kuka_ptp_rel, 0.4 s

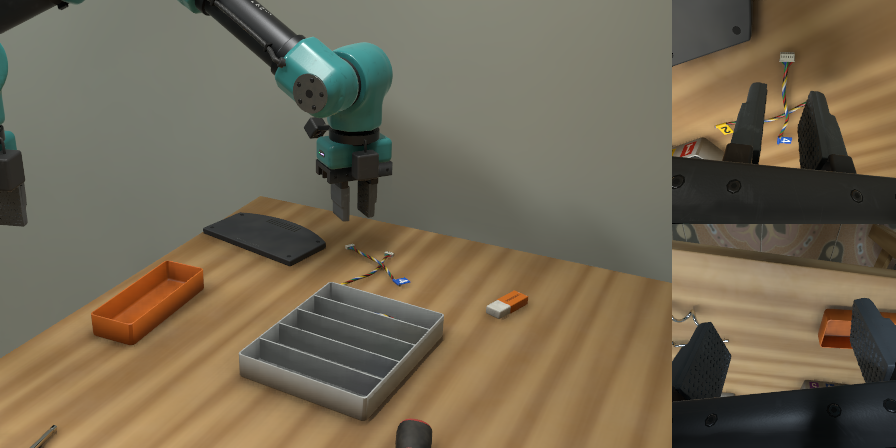R joints -17 17 138 -34 36 47, 424 -194 969, 0 0 -100, 0 100 0, 94. L joints -11 59 67 -22 59 -35, 784 143 890, 2 -2 -100, 85 53 1, 28. Camera 918 -955 1352, -13 91 -40, 99 15 2

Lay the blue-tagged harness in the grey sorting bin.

L: PTP_REL {A1 0.71, A2 0.30, A3 0.72, A4 -0.36, A5 -0.20, A6 4.43}
